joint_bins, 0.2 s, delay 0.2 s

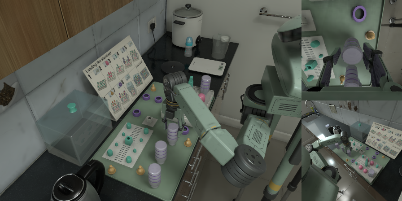R joints -80 102 67 128 66 100 52, 555 79 956, 0 0 -100, -97 26 0, 58. Torso joints 616. Base. Camera 461 786 1701, 20 -75 -64, -97 -24 -2

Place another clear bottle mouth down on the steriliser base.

128 128 128 128 128 128 128 86 128 128 128 128
